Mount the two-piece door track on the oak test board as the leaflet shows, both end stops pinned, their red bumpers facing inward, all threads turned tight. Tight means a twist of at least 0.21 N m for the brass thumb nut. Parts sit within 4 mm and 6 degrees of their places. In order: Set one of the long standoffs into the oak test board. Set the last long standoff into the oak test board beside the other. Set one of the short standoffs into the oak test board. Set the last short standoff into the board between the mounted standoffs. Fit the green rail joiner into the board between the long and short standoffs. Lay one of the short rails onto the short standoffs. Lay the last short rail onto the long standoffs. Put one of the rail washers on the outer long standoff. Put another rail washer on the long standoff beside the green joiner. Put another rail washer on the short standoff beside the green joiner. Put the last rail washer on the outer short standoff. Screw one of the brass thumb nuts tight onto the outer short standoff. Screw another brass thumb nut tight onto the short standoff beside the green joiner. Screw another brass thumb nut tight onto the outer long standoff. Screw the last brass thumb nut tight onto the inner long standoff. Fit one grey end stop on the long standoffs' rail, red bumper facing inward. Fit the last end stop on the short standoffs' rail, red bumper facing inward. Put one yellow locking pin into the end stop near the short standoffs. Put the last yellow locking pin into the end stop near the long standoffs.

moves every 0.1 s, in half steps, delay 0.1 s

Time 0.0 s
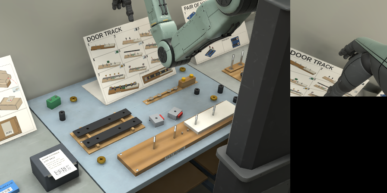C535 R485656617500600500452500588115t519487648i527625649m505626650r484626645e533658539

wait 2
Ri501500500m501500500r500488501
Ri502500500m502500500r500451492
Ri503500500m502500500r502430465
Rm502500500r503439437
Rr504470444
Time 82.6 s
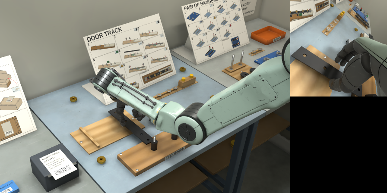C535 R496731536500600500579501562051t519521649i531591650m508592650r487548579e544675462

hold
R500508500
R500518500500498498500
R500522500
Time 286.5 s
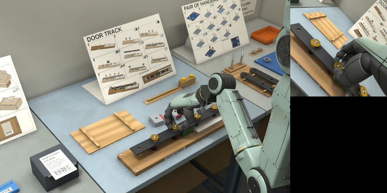C535 R541724517500600499429500570019t522550642i533589651m507588650r487548574e595696422

R508502481500560500500t498476506i496492499r500500505
R503502484500560498500t500494501i496488498m501491498
R498504487498558498500t500503499i495484497m501488497
R498504487498558498500t500504499i495483497m501487497
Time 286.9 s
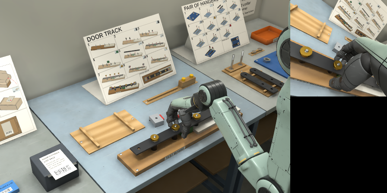C535 R540724515499600500466500594050t519524650i534594651m508593652r487548580e598696419

R499502486498560498500i495482496m500485496
R497502483498564498500i495482497m500484496
R493502484498568500500t500501500i495480496m499483495
R490502486498574500500i495479496m499481495
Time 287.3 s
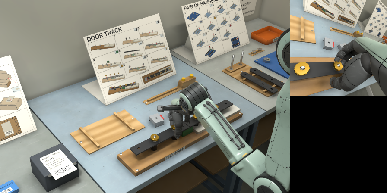C535 R537724515499600501510500599046t519527649i532592651m509592651r487548580e594696426

R488502486496576497500i496479495m499480494
R491502484496570497500i496479495m499479494
R491502482496558497500i496479495m499478493
R494500479496536497500i496480495m498477493
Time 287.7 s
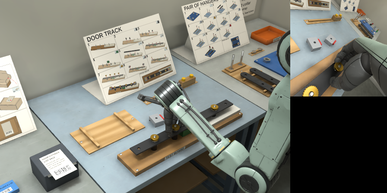C535 R535724516499600501558500581043t519527649i531587650m509592651r487548580e582695436

R498500475496516499500i496480495m498475492
Rm498474492
R499500473498504500500m499473491
Ri496479495m499472491
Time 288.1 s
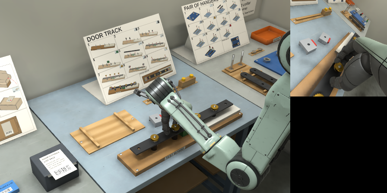C535 R535724517499600501566500575042t519527649i531587650m508591651r487548580e580695437

R498502475m499471490
R503500482i496479494m499470489
R510500490i496479494
R513502496498500500500m499472488
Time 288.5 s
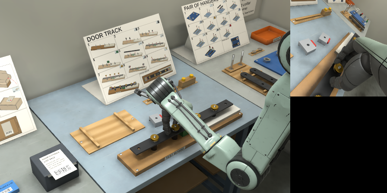C535 R536724518500600500566500575036t519527649i530581649m508584650r487548580e581695438

R513500498498494500500i497485495
R509498498498478500500i497488496
R505498497500460498500i498492498m500484492
R503496494502442498500i499495499m501488494
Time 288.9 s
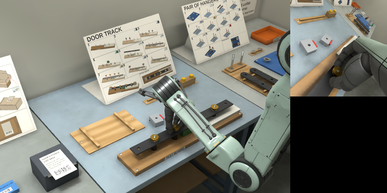C535 R537724520499600499551501586028t520527649i528573647m507573646r487548580e584696435

R501496492502428500500t499502500i499498500m501492496
R499498492502426500500i500501500m501495497
R497496493502430500500i500502500m500498498
R497496495502434502500t499500500i500502500m500501500
